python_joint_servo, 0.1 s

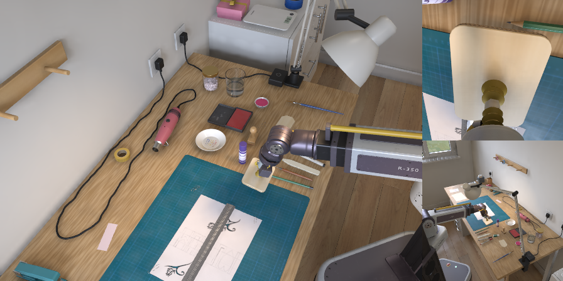R joints 39 81 17 21 -2 -65 -104, 485 -359 58, 19 -20 -96, -89 39 -26, 0. Torso joints 566. Camera 854 337 1061, -20 -65 -73, -94 33 -3
arm.servo_j([0.679, 1.410, 0.017, 0.021, -0.036, -1.133, -1.814])
arm.gripper.move(0.000)
torso.move(0.566)

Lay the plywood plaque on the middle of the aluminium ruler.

arm.servo_j([0.576, 1.413, 0.026, 0.031, -0.064, -1.130, -1.695])
